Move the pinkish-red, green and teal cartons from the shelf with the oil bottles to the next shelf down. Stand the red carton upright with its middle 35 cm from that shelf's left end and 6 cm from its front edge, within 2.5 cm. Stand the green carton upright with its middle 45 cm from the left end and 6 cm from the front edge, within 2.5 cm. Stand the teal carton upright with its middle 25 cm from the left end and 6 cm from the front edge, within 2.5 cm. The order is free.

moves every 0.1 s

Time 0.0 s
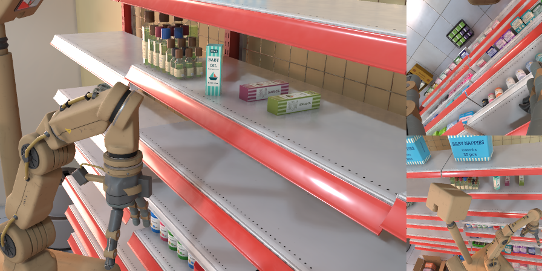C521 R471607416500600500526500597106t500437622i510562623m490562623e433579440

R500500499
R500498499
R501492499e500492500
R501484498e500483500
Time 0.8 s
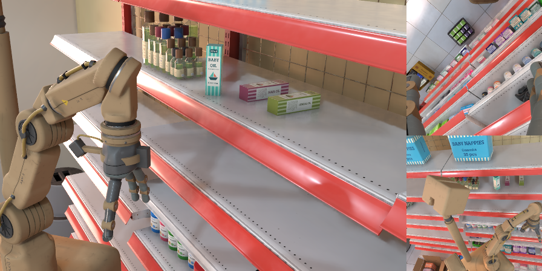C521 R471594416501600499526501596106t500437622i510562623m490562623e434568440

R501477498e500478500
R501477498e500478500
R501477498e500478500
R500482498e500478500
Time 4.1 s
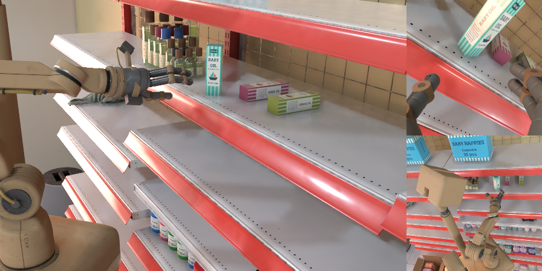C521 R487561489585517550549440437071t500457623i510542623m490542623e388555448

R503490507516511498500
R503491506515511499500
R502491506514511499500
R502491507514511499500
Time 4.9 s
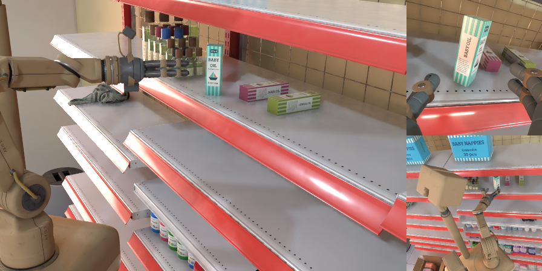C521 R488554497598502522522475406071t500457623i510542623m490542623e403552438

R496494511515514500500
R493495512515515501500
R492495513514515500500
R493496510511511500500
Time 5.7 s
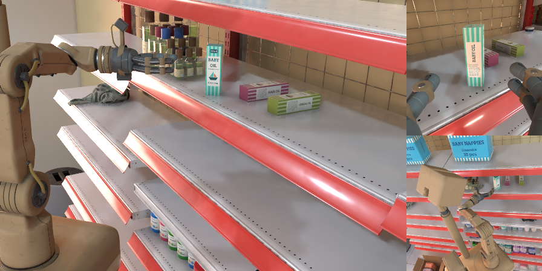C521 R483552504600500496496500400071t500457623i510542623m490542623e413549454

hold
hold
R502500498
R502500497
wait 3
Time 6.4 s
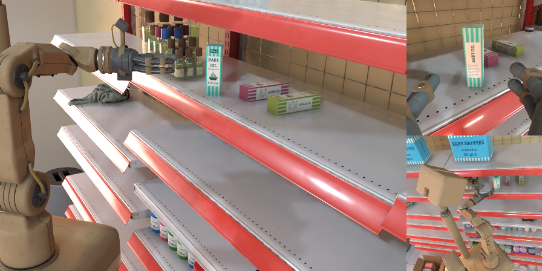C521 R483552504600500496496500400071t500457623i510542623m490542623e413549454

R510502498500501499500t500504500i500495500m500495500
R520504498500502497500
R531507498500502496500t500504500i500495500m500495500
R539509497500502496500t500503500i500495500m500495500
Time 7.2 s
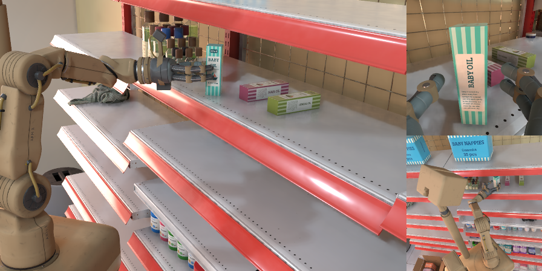C521 R505555503599493492492500400056t500462623i510533623m490533623e419550463

R506500498t500504500i500495500m500495500
Rt500504500i500495500m500495500
Rt500505500i500495500m500495500
R501500498t500505500i500495500m500495500
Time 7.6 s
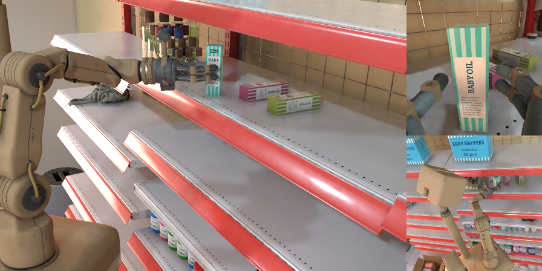C521 R506555503599493492492500400046t500466623i510527623m490527623e420550463

Rt500505500i500495500m500495500
Rt500505500i500495500m500495500
Rt500505500i500495500m500495500
Rt500506500i500495500m500495500
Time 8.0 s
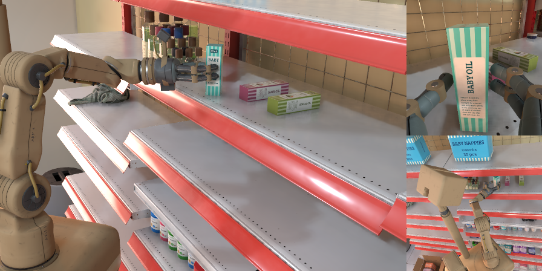C521 R506555503599493492492500400035t500472623i510522623m490522623e420550463

Rt500506500i500495500m500495500
Rt500506500i500495500m500495500
Rt500506500i500495500m500495500
Rt500503499i500498499m500498499
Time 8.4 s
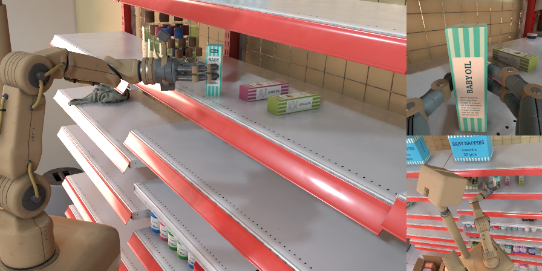C521 R506555503599493492492500400027t500477623i510518624m490518624e420550463

Rt500506497i500496498m500496498
Rt500508497i500494498m500494498
R499497498
R495493498t500508498
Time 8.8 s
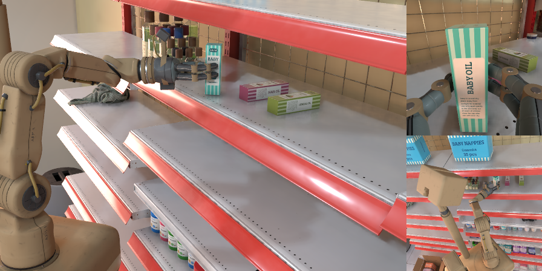C521 R505554503599493492492500400026t500478622i510518623m490518623e420550463

R483489494501500499500
R470486490501501499500
R461490486
R457498484501501500500
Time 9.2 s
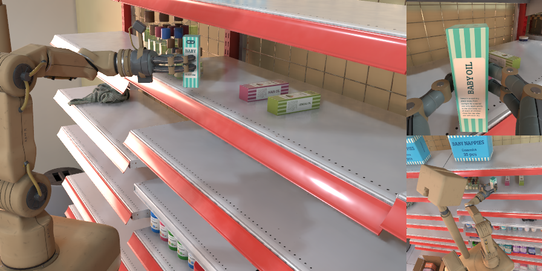C521 R491550499599492492492501400026t500478622i510518623m490518623e414549456

R460511486
R467524489500501501500
R474537493500500502500
R479546497500500503500
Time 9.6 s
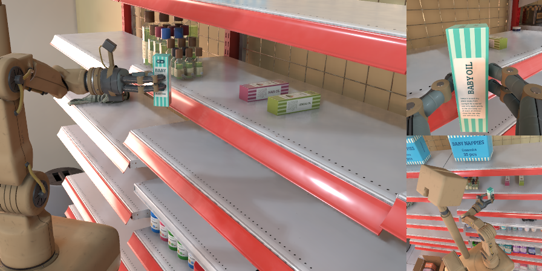C521 R477562495599494492492501400026t500478622i510518623m490518623e412549449

R484550501500500503500
R489552503500500503500
R493552506
R497550510499499502500
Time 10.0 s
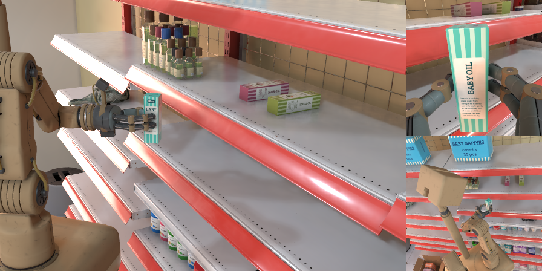C521 R472585498600496493493501400026t500478622i510518623m490518623e414549461

R503542517499498502500
R510533522500498501500
R514522522501498501500
R514513519501498501500
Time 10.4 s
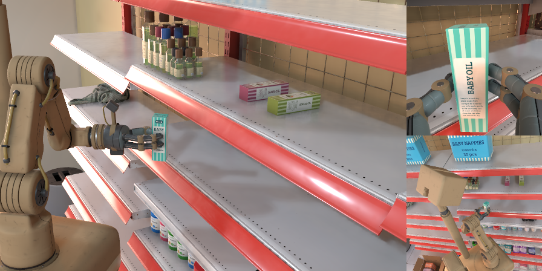C521 R476598508600496495495500400026t500478622i510518623m490518623e416555479

R509505511
R504500503500499500500
R501499499
hold
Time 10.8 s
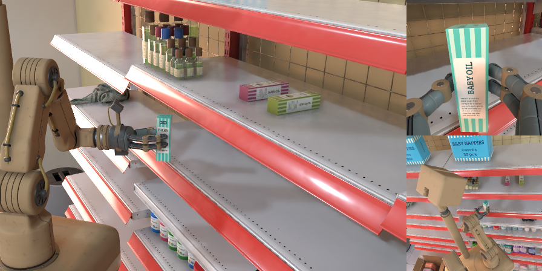C521 R478598510600496496496500400026t500478622i510518623m490518623e417556482

hold
R504500503
R509501508500499500500
R516503517500498499500
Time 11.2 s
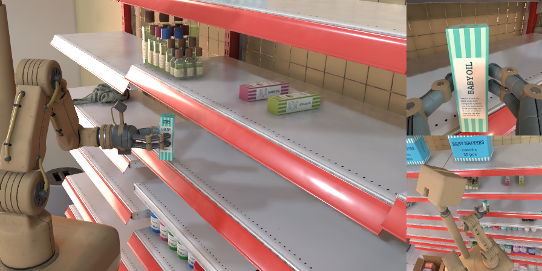C521 R480599513600496497497500400026t500478622i510518623m490518623e418557483

R522504525500498499500
R524505526500497499500
R522505523500497499500
R515505515
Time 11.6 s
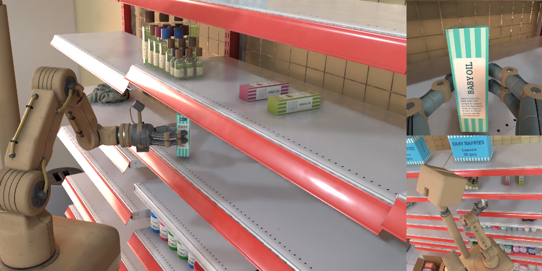C521 R490601524600494499499500400026t500478622i510518623m490518623e423563490

R508506508500498500500
R504505502
R502504499
hold
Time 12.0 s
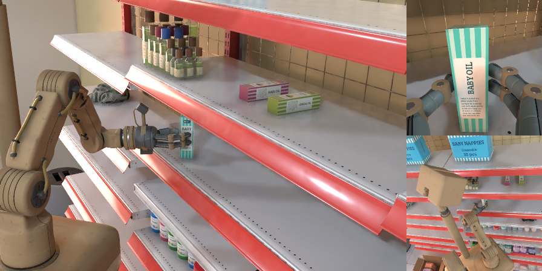C521 R491603526600494501501500400026t500478622i510518623m490518623e425565492

hold
R500500499t500506499
R499500499t500502499i500498499m500498499
R498500498t500499500i500501500m500501500
R498499498t500499500
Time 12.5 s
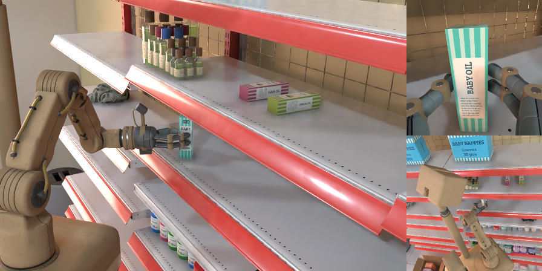C521 R490603526600494501501500400027t500477622i510519623m490519623e424565492

R494495498500499501500t500499500i500502500m500502500
R488490496499496503500t500498500i500503500m500503500
R478482490497493506500t500495500i500505500m500505500
R470474482496491509500t500490500i500511500m500511500
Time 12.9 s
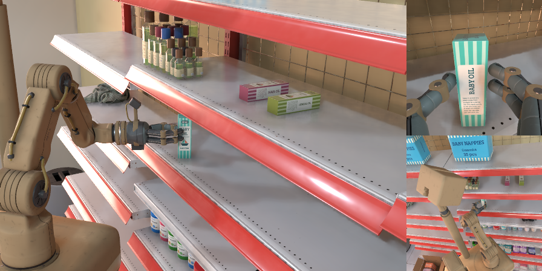C521 R484599524600499507507498400033t500474622i510521623m490521623e420559485

R469471473497490510500t500486500i500516500m500516500
R474471467497489509500t500483500i500518500m500518500
R483472464497490508500t500489500
R491472463498491507500
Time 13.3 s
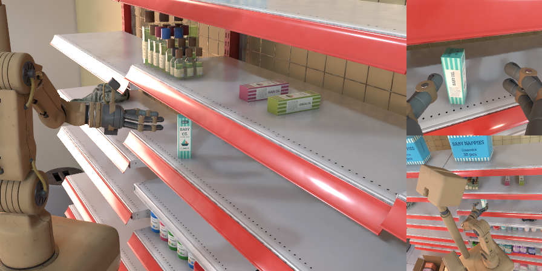C521 R473587512596513523524495403066t500458623i510539624m490539624e413549455

R501471467500492504500
R509470471501493502500
R516471477502494499500
R521472482502496497500
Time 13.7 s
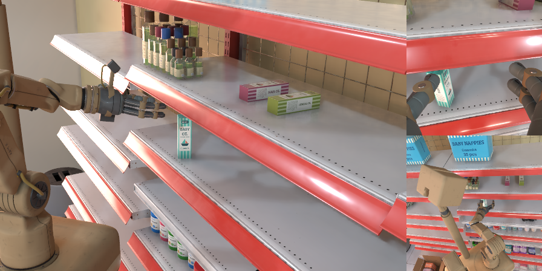C521 R475574500593516534535497406070t500457622i510541623m490541623e405554431

R524475485501497497500
R525477486501497498500
R527479486501497498500
R529481486501497499500
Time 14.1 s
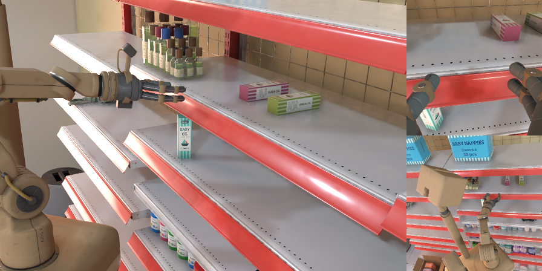C521 R486564495591513538539497408070t500457622i510542623m490542623e394555437

R531485485501496501500
R533489484500496503500
R536493482499495505500
R536497480500495506500
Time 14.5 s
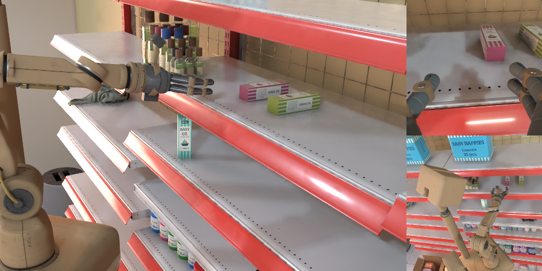C521 R500559489588517544545497411070t500457622i510542623m490542623e399551450

R528501481500496505500
R519503486500497503500
R509502492
hold
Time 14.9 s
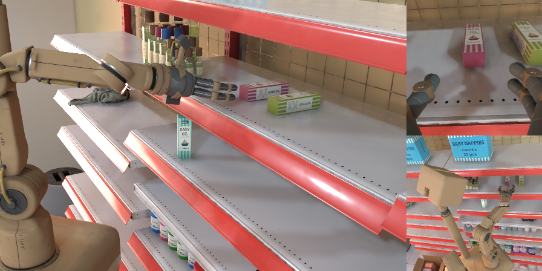C521 R509560483585522548550500413070t500457622i510542623m490542623e408549454

hold
hold
hold
R501500499
hold
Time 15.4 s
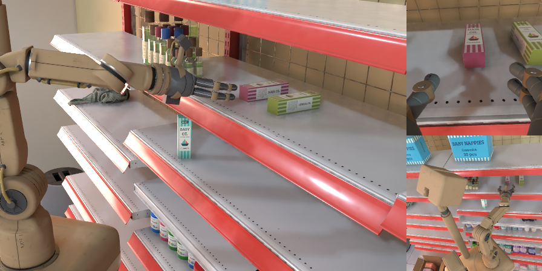C521 R509560484585522548549500413070t500457622i510542623m490542623e408549454

hold
R506501502499499502500t500504500i500498500m500498500
R514502506499499504500t500507500i500496500m500496500
R524504510498500505500t500506500
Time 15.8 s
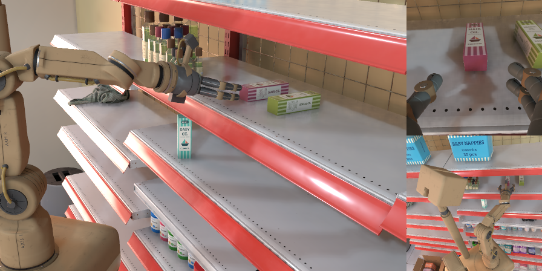C521 R513561486584526548550500413064t500461622i510540623m490540623e411549454

R530505514497500506500t500503500i500495500m500496500
R533505516497500507500i500495500m500495500
R533504517497500506500i500495500m500495500
R530504515497500504500t500501500i500495500m500495500
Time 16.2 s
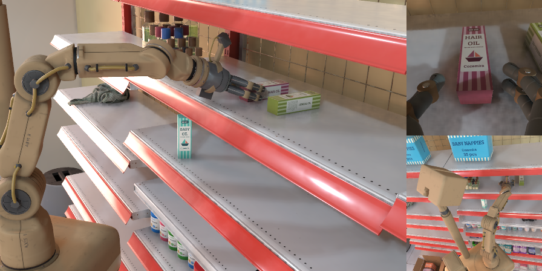C521 R527563494580536547550500414058t500462622i510534623m490535623e427551456

R525505511498500502500t500502500i500495500m500495500
R517504507t500504500i500495500m500495500
R509502504t500505500i500495500m500495500
R504500501t500505500i500495500m500495500
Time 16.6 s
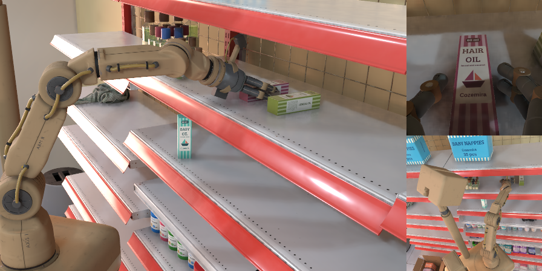C521 R533565497580538546550500414049t500466622i510529623m490530623e436554459

Rt500505500i500495500m500495500
Rt500505500i500495500m500495500
Rt500505500i500494500m500495500
Rt500505500i500494500m500494500
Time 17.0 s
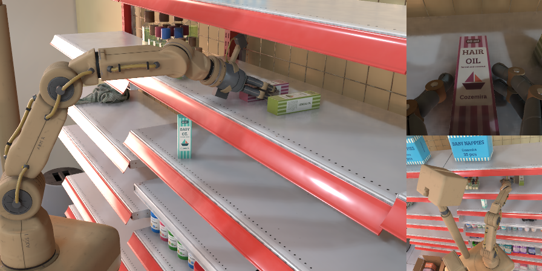C521 R533565497580538546550500414038t500472622i510523623m490525623e437554459

Rt500505500i500494500m500494500
Rt500506500i500494500m500494500
Rt500506500i500494500m500494500
Rt500501500i500499500m500494500
Rt500503499i500497499m500497499
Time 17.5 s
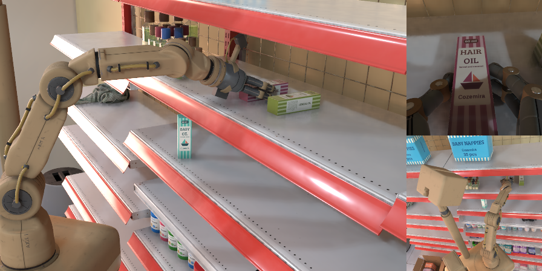C521 R533565497580538546550500414030t500475623i510520624m490520624e437554459

R500499498t500507498i500494498m500495498
R498496497501500500500t500510497i500493498
R492493493t500509497i500494498
R480492486t500507499i500495499m500496499
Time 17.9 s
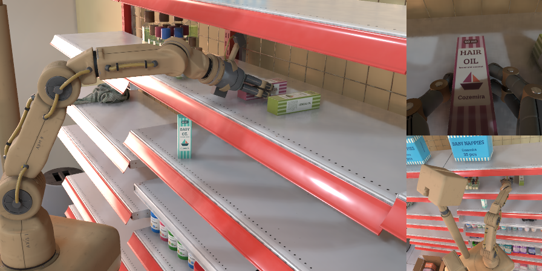C521 R532563496580537547550501414029t500476622i510519624m490519623e435553458

R468493480t500506499
R459496476i500494498m500495498
R456498474499500501500t500508498i500493498m500494498
R457500475498500504500
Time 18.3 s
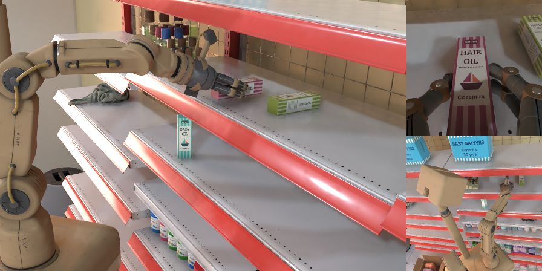C521 R515561487580537547550500413029t500476623i510519623m490519623e418549454

R460502477496500507500t500509498
R464505478494500511500
R470508481494500512500
R481514487495500510500
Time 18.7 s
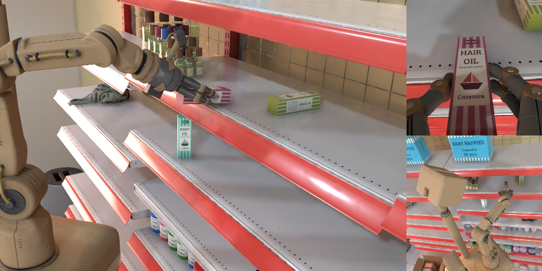C521 R499563478575550543550501413028t500476623i510519623m490519623e406549454

R490519492496500507500
R496521495
R497520495
R494520494
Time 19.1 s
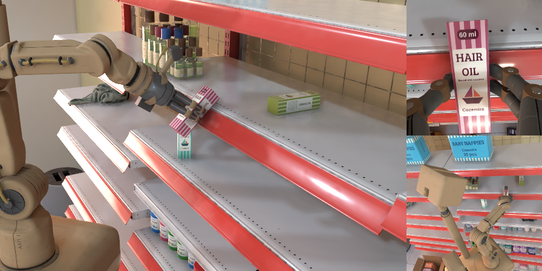C521 R496572476572556542550500413028t500476623i510519623m490519623e403550454

R490520492501500499500
R485519490503499496500
R482520489504498494500t500507498i500494499m500495499
R482521489504497495500t500508498i500494498
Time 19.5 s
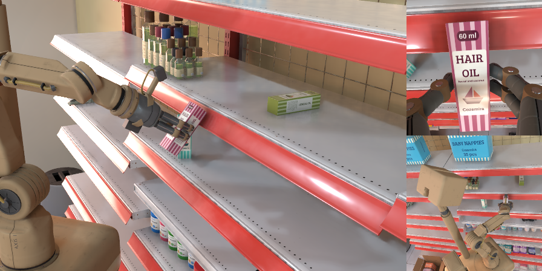C521 R489580473574550545551501414028t500476623i510519623m490519623e395552458

R486522491503494497500i500493498m500494499
R492523495503492497500
R499523499504492495500
R505522502505491494500t500507498i500494499m500495499
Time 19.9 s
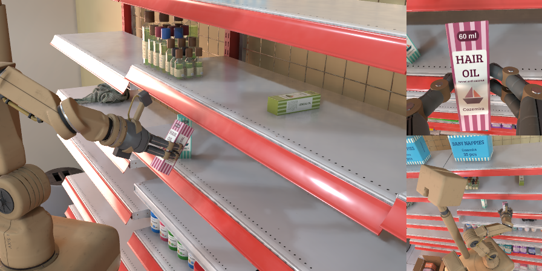C521 R485590471573542555559502419028t500476623i510519623m490519623e398552461

R511520507506490493500
R517517512508490492500t500506498i500495499m500496499
R519513515508491491500t500507498i500494498m500495499
R516509514506494492500t500508498
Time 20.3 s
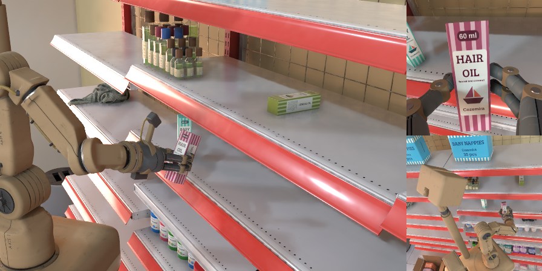C521 R491597477568526569570503429029t500476622i510519624m490520623e414549453

R510505510504497494500t500509498i500493498m500494498
R504502504
R501500500501499499500t500506499i500495499m500496499
hold
